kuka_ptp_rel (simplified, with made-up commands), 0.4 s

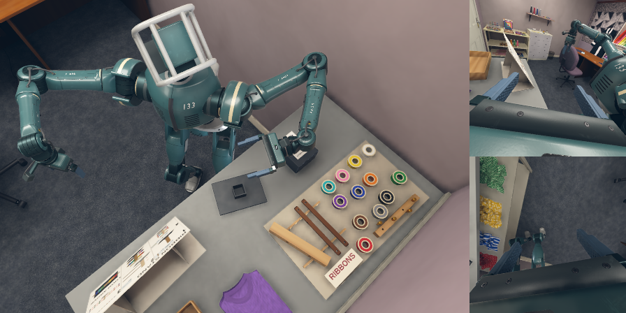R joints 127 61 -111 101 -71 98 -141, 433 -319 222, 0 0 -100, 0 -100 0, 110. L joints 71 135 -69 132 5 60 -88, 261 307 310, 49 -85 -18, -86 -50 0, 110. Torso joints 412. Base. Camera 675 393 1274, -39 -12 -91, -26 96 -1

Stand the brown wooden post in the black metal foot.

L: PTP_REL {A1 -4.14, A2 -7.78, A3 0.81, A4 -8.57, A5 -6.93, A6 5.04, A7 -2.50}
L: GRIP(57.0)
